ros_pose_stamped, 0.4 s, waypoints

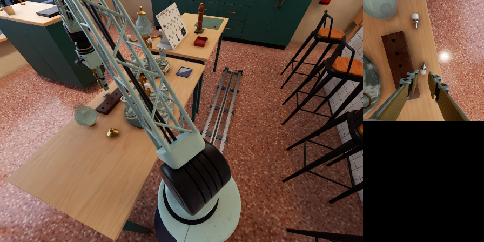R 808 -422 82, 0 0 -100, 94 -34 0, 32. Base. Camera 9 140 727, 24 -58 -78, -93 -38 0
pose: {position: {x: 0.8081, y: -0.4225, z: 0.0821}, orientation: {x: -0.818, y: -0.575, z: 0.000, w: 0.001}}
gripper: {position: 0.0318}
base: {forward: 0.0000, left: 0.0000, turn_left: 0.000}

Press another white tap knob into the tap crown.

pose: {position: {x: 0.8076, y: -0.4175, z: 0.0552}, orientation: {x: -0.819, y: -0.574, z: 0.000, w: 0.001}}
base: {forward: 0.0000, left: -0.0001, turn_left: 0.000}
